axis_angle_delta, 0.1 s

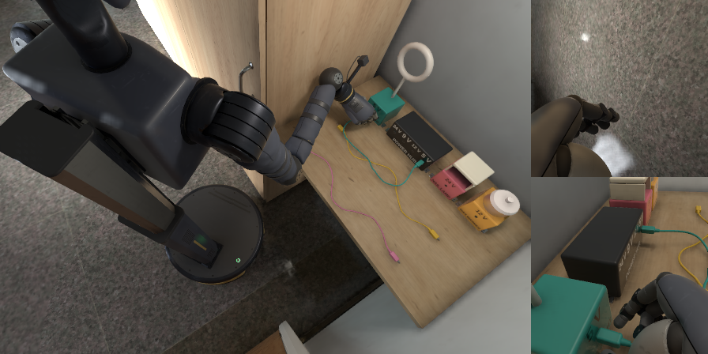R 534 -459 887, 55 -33 -77, -53 -85 -2, 13, tips 15 27 124, 15 67 125, 6 43 70, -10 40 64, -22 40 57. L 118 276 640, -63 11 -77, -56 -76 35, 96, tips 15 12 123, 21 -106 124, 4 -106 125, -13 -107 122, -28 -104 102. Base. Camera -152 -387 1648, 36 18 -92, 44 -90 0

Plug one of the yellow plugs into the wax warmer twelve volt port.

right position: -0.8 0.3 0.9; rotation: -0.02 0.01 -1.00 0.5; gripper: 1.3; thumb: 0.1 0.0 0.0; index: 0.0 0.0 0.0; middle: 0.0 0.0 0.2; ring: 0.0 0.0 0.2; little: 0.0 0.0 0.0
left position: 0.0 0.0 0.0
base: 0.0 0.0 0.0
